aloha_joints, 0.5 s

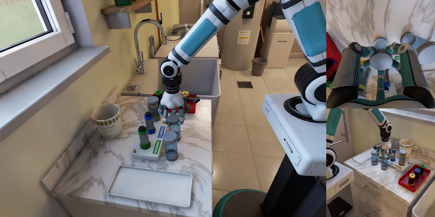R joints 10 24 114 0 42 -32, 532 -85 120, 0 0 -100, 93 36 0, 51, tips 0 -31 146, 31 -10 146, 20 29 146, -20 28 145, -30 -9 145. Torso joints 846. Base. Camera 479 557 650, 12 -80 -59, -99 -9 -8
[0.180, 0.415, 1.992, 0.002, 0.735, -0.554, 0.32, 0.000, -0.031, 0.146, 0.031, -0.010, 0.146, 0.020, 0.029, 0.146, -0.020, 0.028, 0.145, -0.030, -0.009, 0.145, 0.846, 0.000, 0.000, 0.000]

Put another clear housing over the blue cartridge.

[0.180, 0.336, 1.976, -0.001, 0.831, -0.886, 0.23, 0.000, 0.000, 0.127, -0.011, 0.004, 0.116, -0.005, -0.007, 0.118, 0.005, -0.007, 0.118, 0.011, 0.003, 0.116, 0.847, 0.000, 0.000, 0.000]
